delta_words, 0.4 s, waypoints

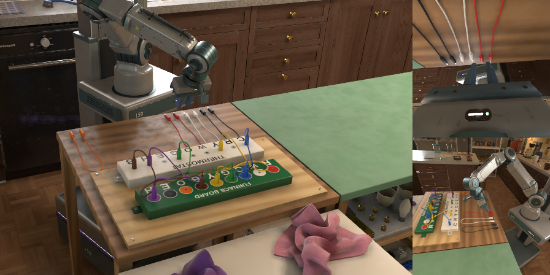R -37 699 1461, -23 86 45, -89 0 -46, 22. Base. Camera 770, 2 49 87, 100 -5 0

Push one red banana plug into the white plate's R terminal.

R left 14 down 38 away 30 tipaway 21 tipleft 11 B500500500
